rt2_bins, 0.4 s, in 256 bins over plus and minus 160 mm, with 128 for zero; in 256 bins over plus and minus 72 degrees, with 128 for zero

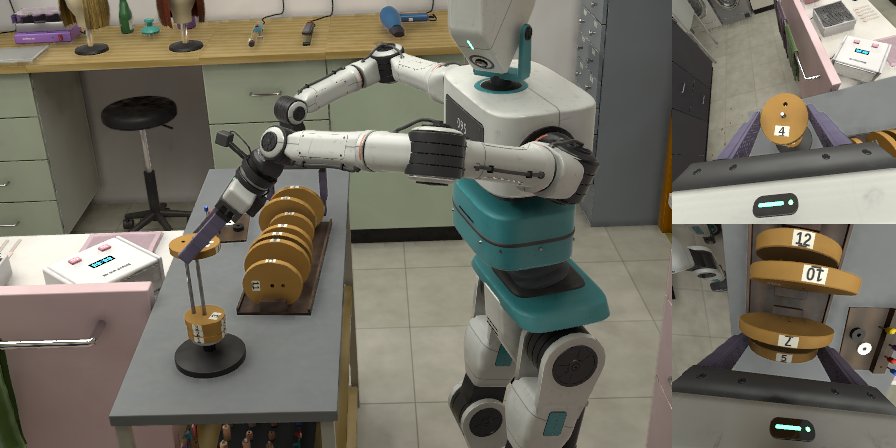R 413 -423 50, 0 0 -100, 94 -33 0, 114. L 688 67 251, 66 -21 -73, -35 -94 -5, 84. Base. Camera 725 1531 994, -18 -88 -45, -97 23 -6

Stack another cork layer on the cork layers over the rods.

0 128 128 140 128 128 128 52 128 129 71 123 127 128 112 128 128 128
